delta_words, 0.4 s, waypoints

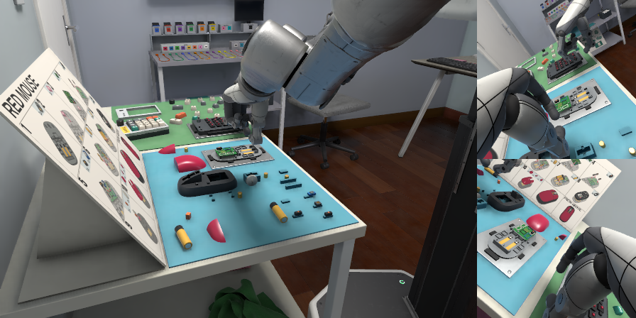R 29 304 893, -11 99 -12, -86 -16 -49, 21, tips 15 25 122, 17 77 124, 7 47 81, -11 43 72. L 22 264 647, 2 99 17, 43 14 -89, 3, tips 17 -37 123, 19 -64 124, 7 -47 80, -11 -44 71. Base. Camera 363, 0 44 90, 100 0 0

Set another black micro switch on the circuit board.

R right 0 tipaway 0 close 1t500500500i500500500m500500500r499500500 L right 58 down 22 near 96 tipnear 2 ccw 1 tipright 1 open 1t500500500i500500500m500500500r500500500 B500500500
